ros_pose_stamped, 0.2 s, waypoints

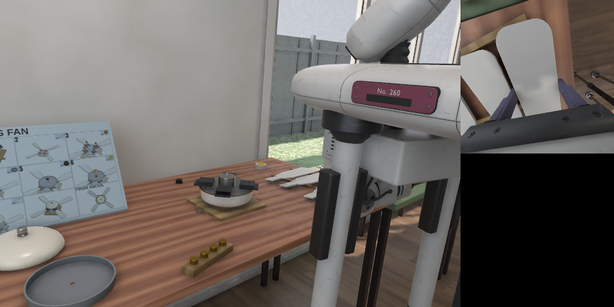R 590 -398 41, 0 0 -100, -97 -23 0, 78. Base. Camera -338 590 490, 88 -41 -25, -41 -91 4
pose: {position: {x: 0.5903, y: -0.3984, z: 0.0413}, orientation: {x: 0.784, y: -0.621, z: 0.000, w: 0.002}}
gripper: {position: 0.0783}
base: {forward: 0.0000, left: 0.0000, turn_left: 0.000}

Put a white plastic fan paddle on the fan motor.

pose: {position: {x: 0.5894, y: -0.3913, z: 0.0923}, orientation: {x: 0.776, y: -0.631, z: 0.000, w: 0.002}}
gripper: {position: 0.0683}
base: {forward: -0.0001, left: -0.0002, turn_left: 0.000}
